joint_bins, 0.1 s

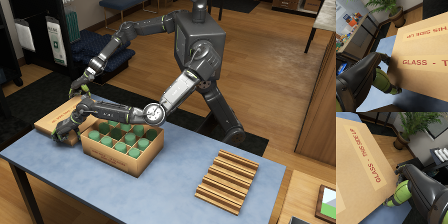R joints 73 27 -96 76 -139 53 -104, 626 -113 49, 1 7 -100, 100 -9 0, 57, tips 13 -2 124, 15 95 125, 7 43 74, -10 40 66, -21 39 60. L joints 50 23 -44 62 36 -56 22, 668 203 45, 0 -7 -100, -100 8 -1, 81, tips 14 1 124, 23 -95 125, 6 -94 125, -10 -41 67, -21 -39 60. Torso joints 464. Base. Camera 445 1302 981, -17 -78 -60, -98 19 3

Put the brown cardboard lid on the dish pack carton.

133 130 130 133 133 133 126 110 129 129 129 128 128 128 128 128 128 128 128 128 128 128 128 132 130 129 134 130 120 130 207 128 128 128 129 129 128 128 128 128 128 128 128 128 128 128 128 128 128 128
